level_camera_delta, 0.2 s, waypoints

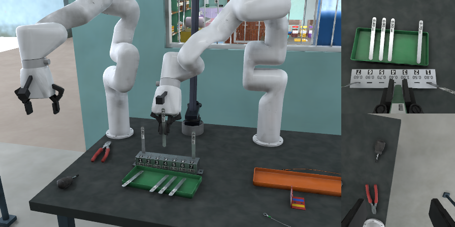R -445 389 1112, 4 100 -5, -99 4 12, 89. L -33 481 1152, -14 85 -50, -96 0 28, 12. Camera 636, -1 35 94, 100 2 0

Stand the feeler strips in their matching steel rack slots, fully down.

R500500500 L484504505500500500495
